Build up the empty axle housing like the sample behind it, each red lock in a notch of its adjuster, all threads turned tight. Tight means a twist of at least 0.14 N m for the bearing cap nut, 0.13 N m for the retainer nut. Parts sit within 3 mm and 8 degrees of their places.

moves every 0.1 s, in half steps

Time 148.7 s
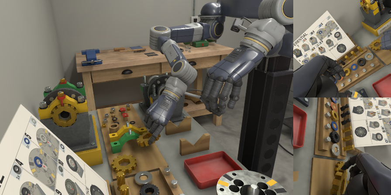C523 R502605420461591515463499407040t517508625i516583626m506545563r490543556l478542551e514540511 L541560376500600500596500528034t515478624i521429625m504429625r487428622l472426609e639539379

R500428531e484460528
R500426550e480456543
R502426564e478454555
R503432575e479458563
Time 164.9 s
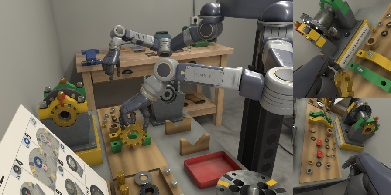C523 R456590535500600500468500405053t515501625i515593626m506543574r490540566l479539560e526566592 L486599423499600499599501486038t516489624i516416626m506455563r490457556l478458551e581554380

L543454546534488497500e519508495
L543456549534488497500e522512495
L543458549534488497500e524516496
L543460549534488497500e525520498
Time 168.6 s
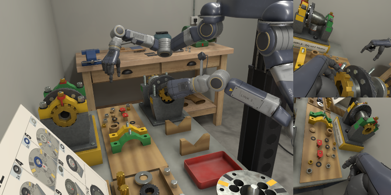C523 R456590535500600500468500405053t515501625i515593626m506543574r490540566l479539560e525566592 L520589485473542586595500530038t515489624i516416626m506455563r490457556l478458551e620600409

L503520500
L503516500
L503508500
hold
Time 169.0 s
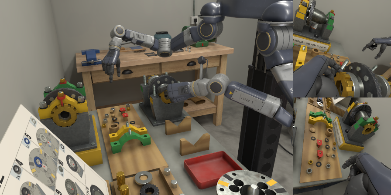C523 R456590535500600500468500405053t515501625i515593626m506543574r490540566l479539560e525566592 L520592485472542586595501530038t516489624i516416626m506455563r490457556l478458551e621599408

hold
L503500500t502483498i501518498
Lt499500500i499500500
Lt500502500i500498500
Lt500503500i501497500
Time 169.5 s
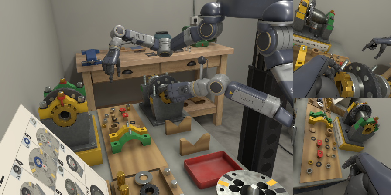C523 R456590536500600500468500405053t515501625i515593626m506543574r490540566l479539560e525566592 L520592485473542586595501530041t516491624i515414626m506455563r490457556l478458551e621599408

Lt500503500i500497500
Lt500509500i500492500m500501503r500501502l500501501
Lt499510500i499490500m500500506r500503503l501502505
Lt499505500i499494500m500500506r500502506l500501503
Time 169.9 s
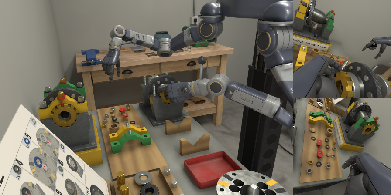C523 R456590535500600500468500405053t515501625i515593626m506543574r490540566l479539560e525566592 L520592485473542586595500530054t516500625i515405626m506456566r490459558l478459553e621599408

Li500501500m500500506r500501504l501502503
Lt500498500i500504500m500501505l501502503
Lr500500502
Lm500500502r500500502l500500502
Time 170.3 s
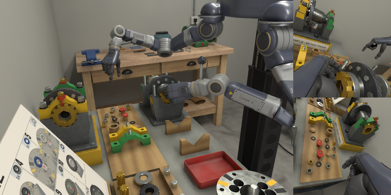C523 R456590536500600500468500405053t515501625i515593626m506543574r490540566l479539560e525566592 L520592485473542586595500530053t515500624i515407626m506457573r490460562l479461557e621599408

Lr500500502l500500502
Lm500500501r500500502
Lr500500502
Ll500500501
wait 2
Rt500497500i502504500m499501511
Rt500492500i505508500m499510532
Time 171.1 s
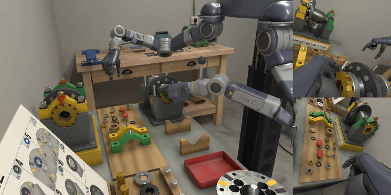C523 R456590535500600500468500405054t515500625i516595626m506543578r490540566l479539560e525566592 L520592485473542586595500530052t515500624i515407626m506457574r490460566l479461560e621599408

Rt500489499i506509499m499539546
Rt500491498i506507498m501559535
Rm501543516
Rm501523501
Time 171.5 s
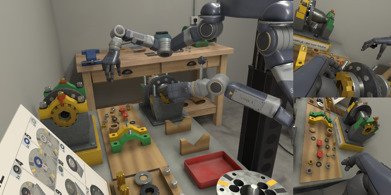C523 R456590535500600500468500405096t515488623i523602626m506596626r490540566l479539560e525566592 L520592485473542586595500530052t515500624i515407626m506457574r490460566l479461560e621599408

Rm501510500
hold
Rm500503500
hold
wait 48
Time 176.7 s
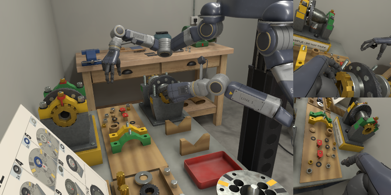C523 R456590535500600500468500405096t515488623i523601626m506606625r490540566l479539560e525566592 L520592485473542586595500530052t515500624i515407626m506457574r490460566l479461560e621599408

R509502476502494501500t500513502i500495500m500492500 L510488482t500503500i500496500
R515504447502490501500t500517502i500491500m500488500e487500484 L515476463498500499500
R522506420500486503500t500514501m500488500e482502475 L517468449491496498500i500498500
R528506404500482503500t500510500i500497498m500488500e477502465 L516464443482494493500
